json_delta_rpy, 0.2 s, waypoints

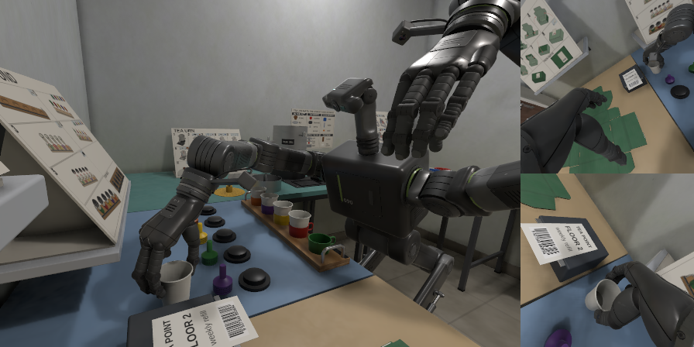R 766 66 62, 0 0 -100, 94 34 0, 47, tips 15 14 124, 23 76 125, 6 76 125, -10 40 64, -21 39 57. L 516 301 303, 0 -1 -100, -100 0 0, 96, tips 15 12 123, 21 -106 124, 4 -106 125, -13 -107 122, -28 -104 102. Base. Camera 861 443 327, -56 -80 -21, -82 57 3

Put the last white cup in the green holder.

{"right": {"position": {"x": -11.3, "y": 0.5, "z": 33.7}, "rotation": {"roll": 0.4, "pitch": 0.0, "yaw": 0.5}, "grip": 0.33, "thumb": {"thumb_x": 0.0, "thumb_y": 3.4, "thumb_z": -0.4}, "index": {"index_x": -0.4, "index_y": -3.3, "index_z": 0.5}, "middle": {"middle_x": 0.0, "middle_y": -2.2, "middle_z": 0.4}, "ring": {"ring_x": 0.0, "ring_y": 1.0, "ring_z": -2.0}, "little": {"little_x": 0.0, "little_y": 1.0, "little_z": -2.0}}, "left": {"position": {"x": -0.4, "y": 0.0, "z": 0.3}}, "base": {"forward": -0.1, "left": 0.0, "turn_left": 0.0}}
